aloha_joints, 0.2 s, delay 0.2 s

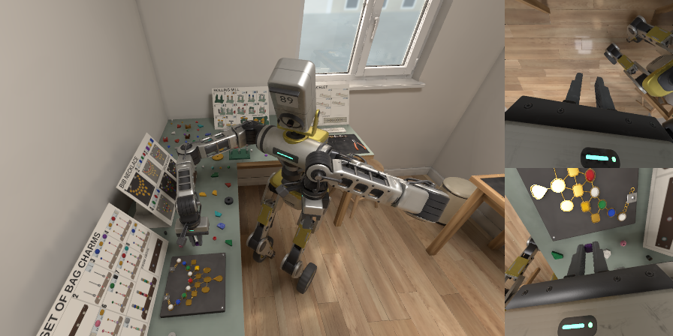R joints 85 27 -87 79 -94 90 10, 514 -125 104, 0 0 -100, 67 -74 0, 15. L joints 124 55 -90 115 120 -105 4, 339 214 317, 0 -1 -100, -87 -49 1, 24. Torso joints 381. Base. Camera 785 359 877, -61 -48 -63, -61 79 -1
[2.158, 0.962, -1.579, 2.012, 2.096, -1.839, 0.063, 0.22, 1.483, 0.474, -1.510, 1.387, -1.647, 1.577, 0.169, 0.13, 0.381, 0.000, 0.000, 0.000]

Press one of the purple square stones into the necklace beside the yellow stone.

[2.159, 0.963, -1.578, 2.013, 2.096, -1.839, 0.064, 0.22, 1.422, 0.341, -1.537, 1.101, -1.686, 1.493, 0.023, 0.00, 0.381, 0.000, 0.000, 0.000]
